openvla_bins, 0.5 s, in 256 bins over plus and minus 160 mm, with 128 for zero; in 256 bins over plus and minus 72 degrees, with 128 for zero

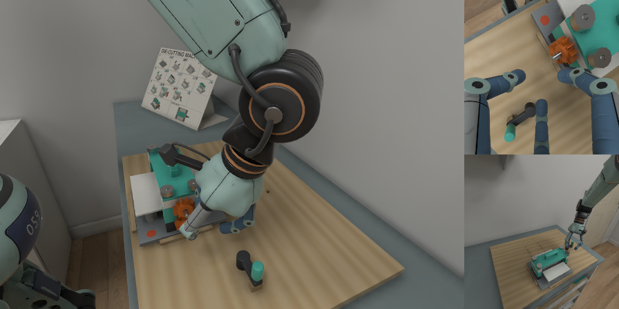R -42 109 402, -37 67 65, 58 -38 72, 49, tips 0 -33 146, 28 16 147, -28 16 147. Base. Camera 1237, 3 -87 -49

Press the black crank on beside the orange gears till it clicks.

143 138 129 86 182 157 88 128 128 128 128 128 128 128 128 128 128 128 128
